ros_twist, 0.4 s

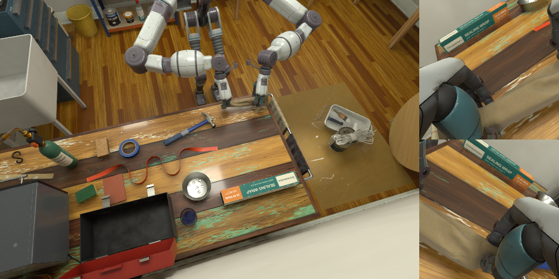R 685 -94 69, 1 -1 -100, 99 -11 1, 0, tips 22 48 151, 29 70 154, 6 68 153. L 708 91 67, -1 -14 -99, -98 21 -2, 34, tips 20 -30 153, 30 -84 154, 6 -85 154. Base. Camera 1425 -410 1192, -43 13 -90, 28 96 0

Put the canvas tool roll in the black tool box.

right_twist: {linear: {x: 0.017, y: -0.007, z: 0.046}, angular: {x: 0.01, y: -0.02, z: 0.04}}
right_gripper: {position: 0.000}
right_thumb: {thumb_x: 0.000, thumb_y: 0.000, thumb_z: 0.000}
right_index: {index_x: 0.000, index_y: 0.000, index_z: 0.000}
right_middle: {middle_x: 0.000, middle_y: 0.000, middle_z: 0.000}
left_twist: {linear: {x: 0.010, y: -0.006, z: 0.042}, angular: {x: -0.02, y: -0.01, z: 0.02}}
left_gripper: {position: 0.019}
left_thumb: {thumb_x: 0.000, thumb_y: 0.000, thumb_z: 0.000}
left_index: {index_x: 0.000, index_y: 0.000, index_z: 0.000}
left_middle: {middle_x: 0.000, middle_y: 0.000, middle_z: 0.000}
cmd_vel: {linear: {x: 0.000, y: 0.000}, angular: {z: 0.000}}
